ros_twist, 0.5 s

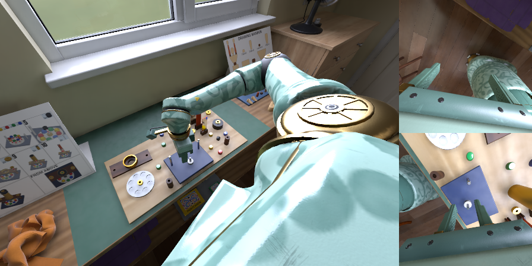R 376 -277 829, 1 0 -100, 87 -50 1, 40. L 243 297 673, 0 0 -100, 0 -100 0, 110. Base. Head -52 49. Camera 131 -62 1325, 40 -52 -76, -79 -61 0

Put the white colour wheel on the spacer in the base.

right_twist: {linear: {x: 0.105, y: 0.195, z: -0.025}, angular: {x: 0.01, y: 0.02, z: 1.05}}
right_gripper: {position: 0.040}
left_twist: {linear: {x: 0.000, y: 0.000, z: 0.000}, angular: {x: 0.00, y: 0.00, z: 0.00}}
left_gripper: {position: 0.110}
cmd_vel: {linear: {x: 0.000, y: 0.000}, angular: {z: 0.000}}
head: {pan: 0.00, tilt: 0.00}
